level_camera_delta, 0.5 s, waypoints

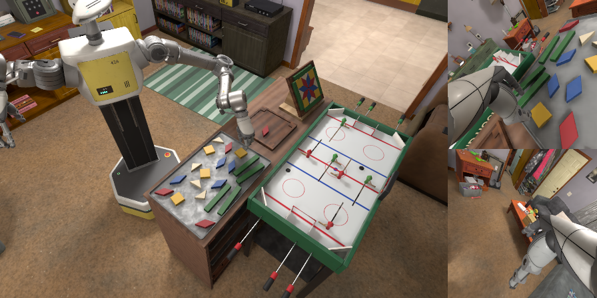R -733 692 651, 0 100 0, 5 0 -100, 104, tips 9 -10 133, 25 112 135, 7 113 135, -11 113 131. L 98 1025 878, 0 100 1, -43 -1 90, 24, tips 14 -23 134, 16 -79 135, 7 -47 80, -11 -44 71. Base. Camera 1129, 0 77 64, 100 0 0

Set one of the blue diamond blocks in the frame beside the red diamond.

R499500499500500500500 L385542333497546500501t500500500i500500500m500500500r500500500 B500500500
